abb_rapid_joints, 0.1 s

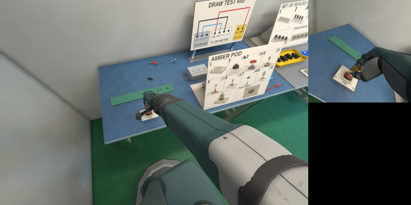R joints -87 7 124 11 11, 63 493 98, -11 3 -99, 20 98 1, 16, tips 15 31 124, 24 61 125, 7 62 125. Torso joints 491. Base. Head 64 60. Camera -31 232 625, 22 44 -87, 90 -44 0
MoveAbsJ [-87.2,7.3,123.6,11.1,10.7], vmax, fine, tool0;
g_MoveTo 15.6;
Set_thumb [14.9,30.6,124.4];
Set_index [24.0,60.6,125.5];
Set_middle [6.6,61.9,125.0];
Set_torso [490.5];
Set_base [0.0,0.0,0.0];
Set_head [63.9,60.4];

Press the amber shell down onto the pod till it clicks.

MoveAbsJ [-87.2,8.1,123.4,11.1,10.8], vmax, fine, tool0;
g_MoveTo 0.7;
Set_thumb [16.9,41.6,121.4];
Set_index [23.0,55.3,124.0];
Set_middle [6.4,57.6,123.5];
Set_base [-0.1,0.0,0.0];
Set_head [63.8,60.4];
